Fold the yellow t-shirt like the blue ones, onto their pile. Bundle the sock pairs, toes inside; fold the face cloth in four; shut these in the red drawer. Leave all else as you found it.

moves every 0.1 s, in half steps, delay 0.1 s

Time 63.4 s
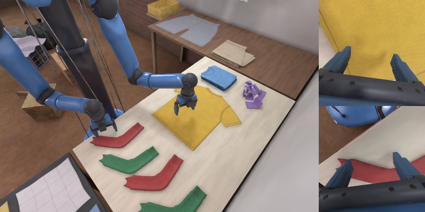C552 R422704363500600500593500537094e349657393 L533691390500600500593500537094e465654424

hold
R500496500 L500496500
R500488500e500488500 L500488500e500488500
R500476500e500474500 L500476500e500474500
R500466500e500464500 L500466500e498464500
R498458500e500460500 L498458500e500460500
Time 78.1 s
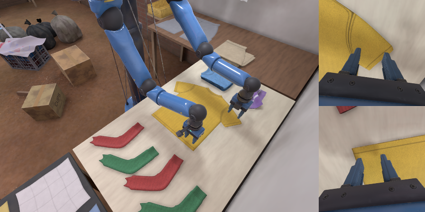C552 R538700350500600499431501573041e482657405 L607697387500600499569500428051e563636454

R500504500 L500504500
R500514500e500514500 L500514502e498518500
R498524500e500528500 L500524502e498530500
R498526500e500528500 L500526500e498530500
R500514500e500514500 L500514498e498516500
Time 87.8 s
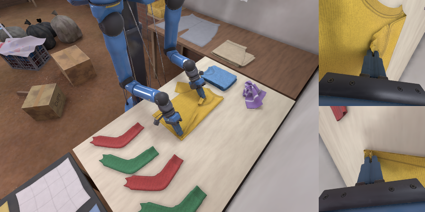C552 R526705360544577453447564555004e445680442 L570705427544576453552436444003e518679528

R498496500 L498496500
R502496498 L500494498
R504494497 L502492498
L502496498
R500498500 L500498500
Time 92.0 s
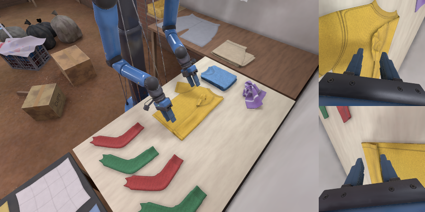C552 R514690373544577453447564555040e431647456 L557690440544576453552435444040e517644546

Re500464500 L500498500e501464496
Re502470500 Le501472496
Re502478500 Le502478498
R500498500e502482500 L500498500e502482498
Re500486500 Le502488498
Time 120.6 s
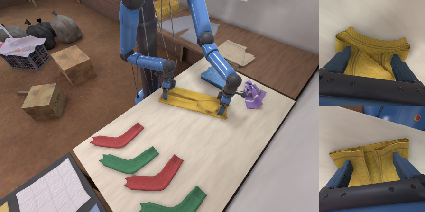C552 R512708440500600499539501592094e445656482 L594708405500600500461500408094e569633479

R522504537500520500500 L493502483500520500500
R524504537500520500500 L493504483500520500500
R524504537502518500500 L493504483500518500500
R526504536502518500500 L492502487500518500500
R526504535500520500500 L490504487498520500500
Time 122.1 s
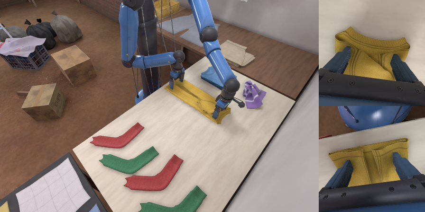C552 R528708461500600500572500569094e449658469 L590708397500600500427500431094e569621469

hold
R500494502 L500496500
R498484500500498500495 L500486502500498502495
R498472498500494500500 L501472506500494500500
R495464497500490500491 L502462512500492500490
R493468493502480500500 L499464520500484500492
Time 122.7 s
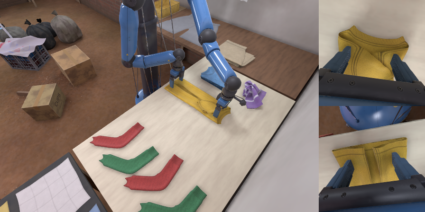C552 R528703461500600500570500571085e449658469 L590703398500600500429500429093e568625472

R490478489502468498496 L498472529500476500496
R490486485501464496500 L496478537500472500500
R489488483501462496496 L491482544500472500493
R487490484502462498500 L488484550502474500500
R487490484502464498495 L486486553502472502489
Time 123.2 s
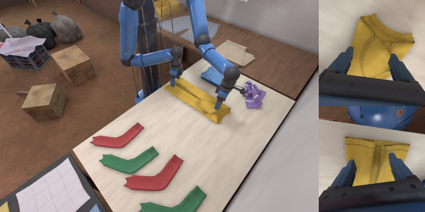C552 R524697457503600503541496591077e447658472 L588696409500600499450500413077e565640486

R488492486501464496500 L482490553500472502500
R490496485499464496497 L478494554500472500496
R490498487499464496500 L476496552502470502500
R491500491499464496496 L473500549501468504497
R493500493499466496500 L471502547499468504500
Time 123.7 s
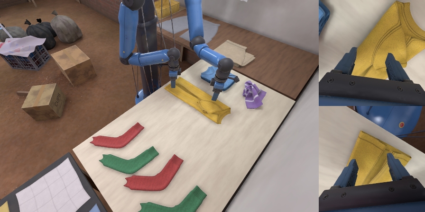C552 R522696453506600505510495599065e445657475 L583694422499600499474499404065e561648496

R493500493499468496497 L469500549499466506497
R493500493499468496500 L466500554499464508500
R491500493499468496497 L462500554499464506497
R491502495499468494500 L460500555499466506500
R493502495499470494497 L458500555499464508496
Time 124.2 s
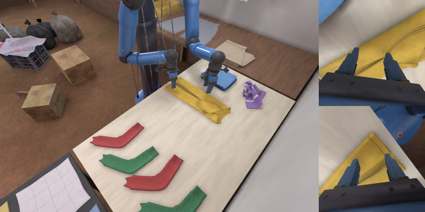C552 R520696452508599507478495597059e443656478 L574694437494600496508496400059e556655511

R493502497499470496500 L458502555499464508500
R495502497499468496496 L458502553499464506497
R495502497499468494500 L457500551499466506500
R496502499499468494500 L457500551499466506497
R496502501499472496500 L457500549499466506500
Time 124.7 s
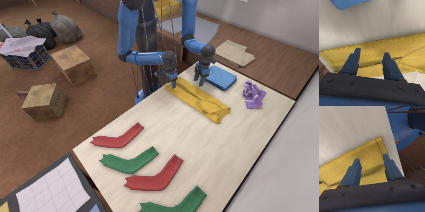C552 R518697451511599509449498586052e442655481 L562694452490599491541496409049e551660529

R498504500500476498496 L454502545499470506500
R498506500500482498500 L454508542501478504500
R498506502500490498500 L453512538503484504497
R498508502500494498500 L449518534503488504500
R500510502498494500497 L448522530502488502500
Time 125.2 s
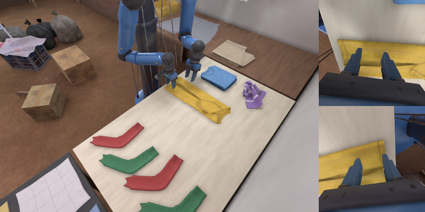C552 R517699451512599511435499576048e442655482 L549696464488599489562498421046e547661545

R498510500498494500500 L451522526502488502500
R498510500 L457520521500490502500
R500508500500498500500 L470514513500494502500
R500504500500498500500 L483508507500496502500
L492504503
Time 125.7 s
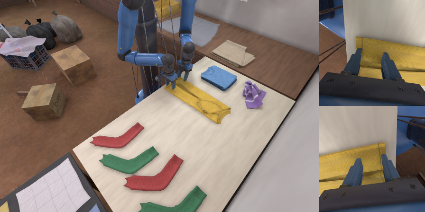C552 R517701451511599511431500573045e441655482 L538701469489599489568500427046e548660553

hold
hold
R500502502 L500502500
R500504502 L498504500
R498508502 L498508502
R498512502 L498512502
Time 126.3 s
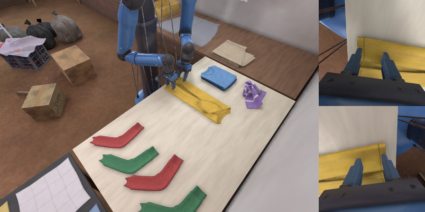C552 R517702451511599511431500573045e441655482 L537702470488599489569500427046e548660554

R500516502 L496516501
R498518502 L496518501
R498516500 L498516502
R500512500 L498514502500500500497
R500508502 L498508500
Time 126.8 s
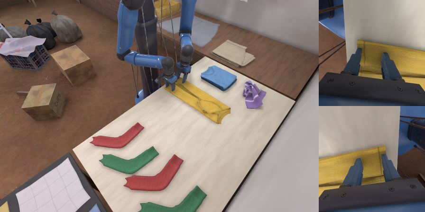C552 R517707452511599511431500573045e440654483 L536707470488599489569500427046e549660556

R500506502 L498504500
L498504500
hold
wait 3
R502504498500498500492 L502502498500500500494
R503504495500498500490 L503502495500500500490
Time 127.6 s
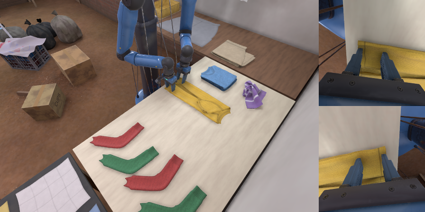C552 R517707452511599511431500572045e440654482 L536707470488599489569500427043e549660555

R503504495 L503502495
R505504495 L505502495500500500490
R505504495500502498490 L505504493500500500490
R505504495500502498490 L505504495500500500490
R505504495500500500492 L505502495
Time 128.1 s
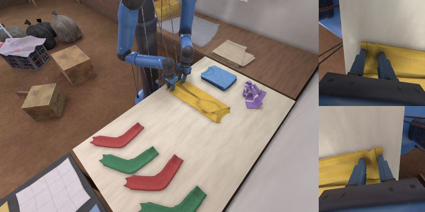C552 R518707451511599510431500573025e441655482 L537707469488599489569500427024e548660554

R505504495500500500490 L505502495500500500493
R505504493500500500495 L505504495
R503504493500500500497 L503504495500500500495
R503504495 L505504495
R505504495500500500491 L505504495500500500495
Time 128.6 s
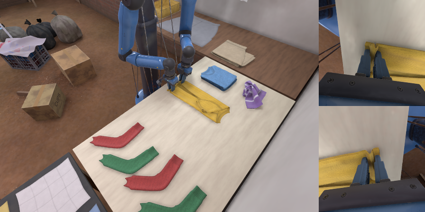C552 R519707450511599511431500573017e443655482 L538707468488599489569500427013e548660553

R505504495 L505504495
R503504495 L505504495
R503504495
hold
R502504498500500500496
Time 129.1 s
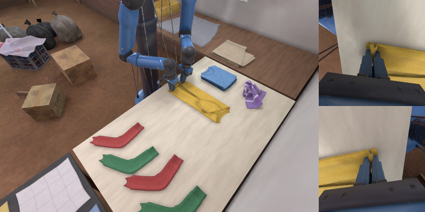C552 R520707449511599511431500572009e444656481 L539707467488599489569500427008e548660552

hold
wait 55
R502498498500500498500 L502498500500500498500
R502488498497500496500 L502490498497500496500
R503474495495500495500 L503474495495500495500
R505460495493500495500 L507460495493500495500
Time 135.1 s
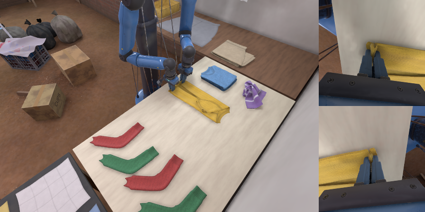C552 R520705448513599509431502572007e443656482 L539705467490599488569498427008e548660553

R509450493491500493500 L509450493491500493500
R512448488490500489500 L512448488490500489500
R518448483488500488500 L517448481488500488500
R523448478486500486500 L523448478486500486500
R528450473483500484500 L526450474485500484500
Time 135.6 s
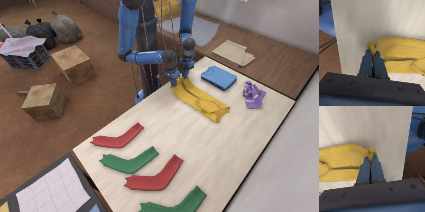C552 R523693446521598501431514572007e443656481 L542693464497598479568487428008e548660552

R530454469483500484500 L530454469485500484500
R531460467486500488500 L533460467486500488500
R535462466490500489500 L535464466488498490500
R537466464490500489500 L537466464490500489500
R539470462490502489500 L539470462490500489500
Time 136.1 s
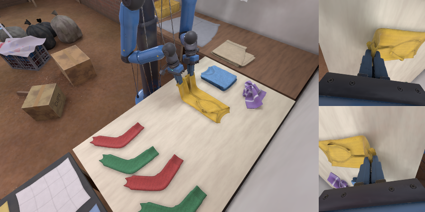C552 R532680437533594489434531568007e448657479 L551680455509594466566469431008e548661547

R539476462491500493500 L539476462493500493500
R539480462493500495500 L539480462495500495500
R540484459 L540482459
R540486459498500498500 L540486459498500498500
R540490459 L540490459
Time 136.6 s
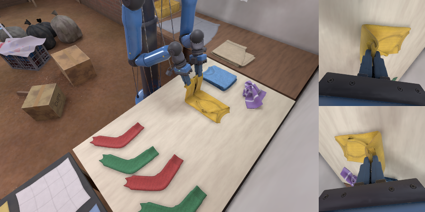C552 R542674426538591482437540567007e461660472 L562674444515591461563461433008e548661536

R541494461500500500500 L540494459
R541498461503500504500 L541500461502498502500
R541502461507500505500 L541504461507500505500
R539504462507500507500 L539504462507500507500
R539506462507500507500 L539506462507500507500
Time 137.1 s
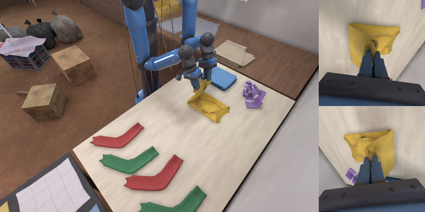C552 R555673414536592485435536568007e479660460 L574673432512592464564465432008e553658519

R537508462509500509500 L539508462509500509500
R535512464510500511500 L537510464510500511500
R535516464510502511500 L535516466512500510500
R535522466512502512500 L535522466514500512500
R534526469514500512500 L533526467512500512500
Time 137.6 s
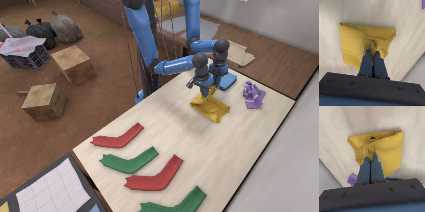C552 R565677403526596495433522571007e494655448 L584677421503596474567478429008e560652504

R532528469514500512500 L532528469512500512500
R528532469514500514500 L530532471514500514500
R528536471514500514500 L526536472515500516500
R525538476514500514500 L525540476514500514500
R521542481514500514500 L521542479516500514500
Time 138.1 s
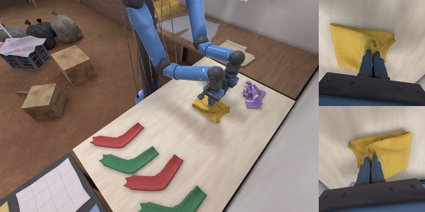C552 R573685396515599508431505572007e504649439 L592685413491599486568496427008e568645493

R516546483514500514500 L518546483514500512500
R512548486512500512500 L514548488510500511500
R509546491509500509500 L509546491509500509500
R507540495507500507500 L505540493507500507500
R504528497505500505500 L504528497505498505500
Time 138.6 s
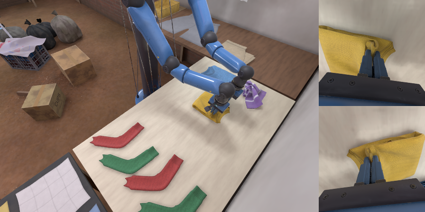C552 R578699391502598521432486572007e516638429 L597699408479598500568514428008e576631480

R500516500 L502518500503498504500
R498508500 L500508500
hold
R500500500500500502500
hold
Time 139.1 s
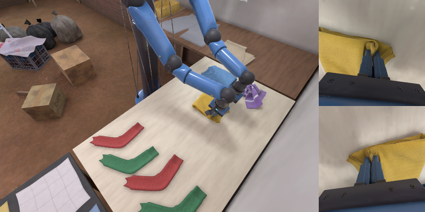C552 R578703391500597522432484571007e517637428 L597703408476597501568517429008e578628478

hold
R498500502498500498513 L500500502499500496512
R498500502495500495500 L498500502495500495500
R496500503493500491500 L494500503493500493500
R497500505493500491500 L497500505491500491500
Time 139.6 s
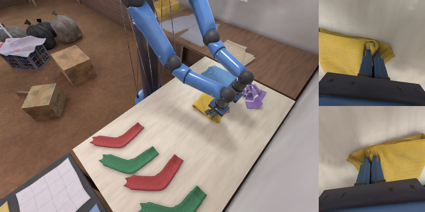C552 R578703391501598521432486572009e515638429 L597703408479598499568515428008e576631480

R498500502493500493500 L499500504491500491500
R500500500493500493500 L500502500493500493500
R505502495493500493500 L505502493495500495500
R510502488493500493500 L510502488495500495500
R516502483493500495500 L516502483493500493500
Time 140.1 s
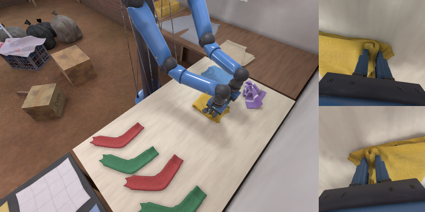C552 R578703391509599513431496572020e511643433 L597703408486599492569504428020e573637485

R519502481495500495500 L519502481493500493500
R523500478495500493500 L521500479493500493500
R523500476493500493500 L523500476493500493500
R523500476493500493500 L523500476493500495500
R523500476493500493500 L523500476493500495500
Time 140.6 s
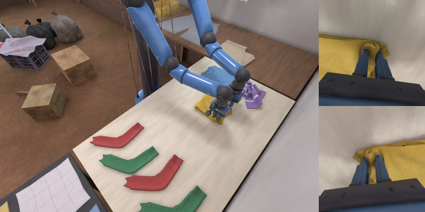C552 R583703385515599508431505572020e513641431 L602704403492599486569495428020e574635483

R523498476493500493500 L523498476493500493500
R521496479493500495500 L523496478493500493500
R519492481495500495500 L519492481495500495500
R516486483495500497505 L516488483497500496505
R509480491 L508478489
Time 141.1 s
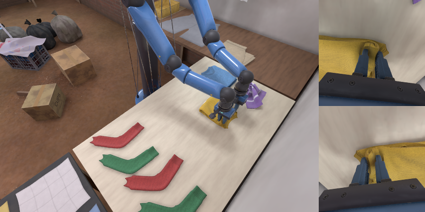C552 R589703379520598502431513572020e516637428 L608703397497598480568488428020e577630479

R502470498500500498520 L502470498498500500520
R491468507502500502500 L491468509502500502500
R481472519505500505525 L483472521505500505531
R472480531507500507500 L472480529507500507500
R465492538509500509504 L465492536509500509506
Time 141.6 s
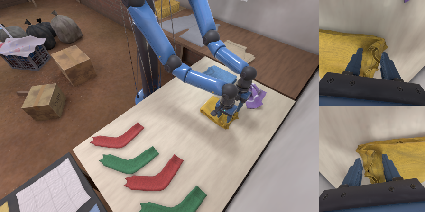C552 R588695380518598503431510572052e515639430 L607695398495598482569490428052e576633482

R467504535510500511500 L465504536510500511500
R472512529510500511500 L472512531509500509500
R484510517507500505500 L484510517507500505500
hold
hold
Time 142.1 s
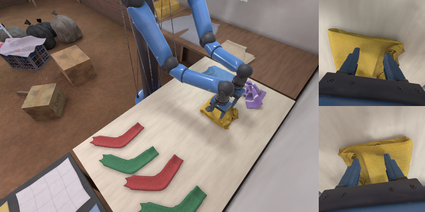C552 R581696388512599510431501572056e512642432 L600696405489599489569500428056e574636485

R500498500
R500498500500500500497 L500500500500500500497
R502498498 L502500498498500498500
R505500495497500496500 L505500495497500496490
R511502490493500493490 L511500490495500495500
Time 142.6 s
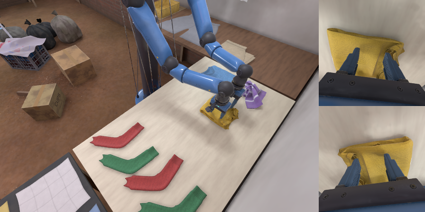C552 R582696387513599510431502572053e512642432 L601697405490599488569498428056e574636484

R514502486491500491484 L514500484491500491481
R517502481488500490500 L516504483488500490500
R517506481486500488490 L516506483486500488490
R514508486486500488500 L516508485486500486500
R511510490488500488496 L511510490488500488496
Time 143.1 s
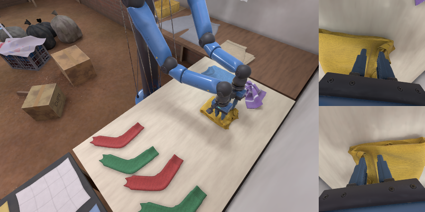C552 R586698383521598500432515571027e511643433 L605698400498598478568485428027e573637486

R507514493488500488500 L505514493488500490500
R503518495491500491500 L503518495491500491500
R500522500495500495500 L500522498493500493500
R500524500495500495500 L500524500495500495497
R500520500495500497497 L500520502498500498496
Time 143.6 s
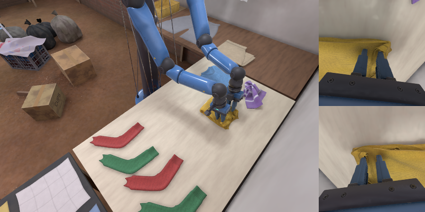C552 R587702381529595492433526570023e508646436 L606703399507595470566473430020e570641489

R500512500 L500512500
L500506500500500498503
R500502500
L500502500500500500500
hold
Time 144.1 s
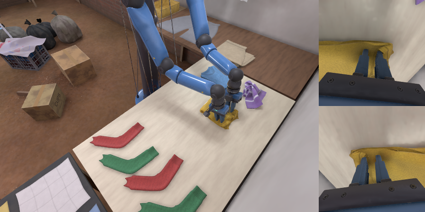C552 R587705381530595491434528569020e507647437 L606705399508595469566472430019e570642490

R500502500500500500503
hold
hold
hold
hold
hold
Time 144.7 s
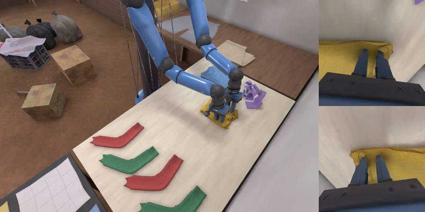C552 R587705381530595490434528569023e507647437 L606705399508595469566472430022e570642490

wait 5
R500502500502500500505 L500504500500500502506
R502502498505500503500 L502504500505500503500
R502502498507500507510 L502504500507500507511
R500504500507500509500 L500504500507500509500
R498502502507500507506 L496504503507500509507
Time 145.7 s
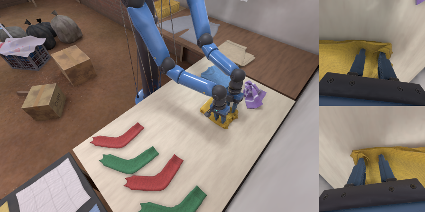C552 R587705381527596494433524570032e509645435 L606705399504596472567476430033e571640488

R495502505507500507500 L495504507507500507500
R491502507507500505506 L493504509507500505506
R491502509507500505500 L489504510507500505500
R490504512505500505506 L488504512507500505506
R488502512503500504500 L488504514505500505500
